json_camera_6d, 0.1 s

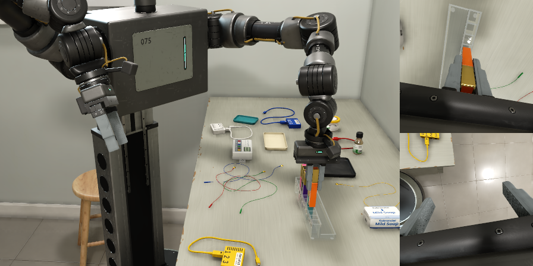R -172 18 932, 34 93 9, 2 9 -100, 110. L 304 139 1191, 1 93 36, -100 0 3, 15. Camera 1500, -1 -92 -39
{"right": {"position": [-0.172, 0.018, 0.932], "rotation": [0.939, -0.345, -0.011, 0.022, 0.090, -0.996], "gripper": 0.110}, "left": {"position": [0.304, 0.139, 1.191], "rotation": [-0.026, 0.358, -0.933, -1.000, 0.002, 0.028], "gripper": 0.015}}

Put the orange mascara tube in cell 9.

{"right": {"position": [-0.172, 0.019, 0.932], "rotation": [0.939, -0.344, -0.012, 0.020, 0.090, -0.996], "gripper": 0.110}, "left": {"position": [0.303, 0.143, 1.193], "rotation": [-0.026, 0.359, -0.933, -1.000, 0.002, 0.028], "gripper": 0.000}}
